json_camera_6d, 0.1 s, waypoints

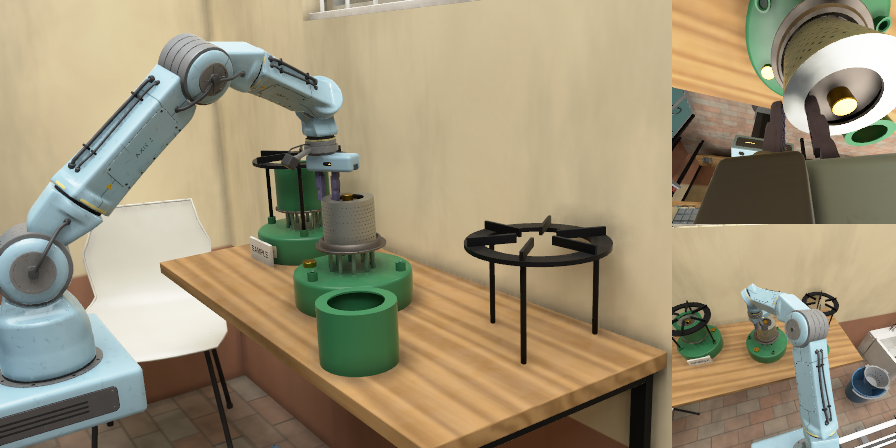R -24 -60 1536, 6 97 24, 87 7 -49, 21. Base. Camera 533, -7 -97 -24
{"arm": {"position": [-0.024, -0.060, 1.536], "rotation": [0.492, -0.243, 0.836, 0.868, 0.065, -0.492], "gripper": 0.021}, "base": [0.000, 0.000, 0.000]}

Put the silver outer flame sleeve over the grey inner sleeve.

{"arm": {"position": [-0.024, -0.058, 1.536], "rotation": [0.497, -0.239, 0.834, 0.865, 0.063, -0.498], "gripper": 0.025}, "base": [0.000, 0.000, 0.000]}
